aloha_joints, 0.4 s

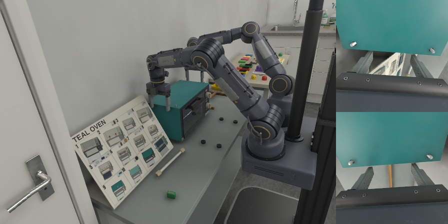R joints 9 39 30 71 -40 83 -67, 557 -206 174, 0 -4 -100, 100 1 0, 85. L joints -6 37 7 71 -27 78 -72, 555 193 174, 0 5 -100, -100 0 0, 85. Torso joints 443. Base. Camera -62 1040 667, 50 -74 -45, -85 -52 -9
[-0.100, 0.644, 0.119, 1.237, -0.470, 1.370, -1.254, 0.78, 0.154, 0.679, 0.516, 1.236, -0.695, 1.448, -1.162, 0.78, 0.443, 0.000, 0.000, 0.000]

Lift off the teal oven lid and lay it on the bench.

[-0.123, 0.654, 0.121, 1.237, -0.470, 1.370, -1.227, 0.78, 0.123, 0.688, 0.512, 1.237, -0.700, 1.454, -1.131, 0.78, 0.443, 0.000, 0.000, 0.000]
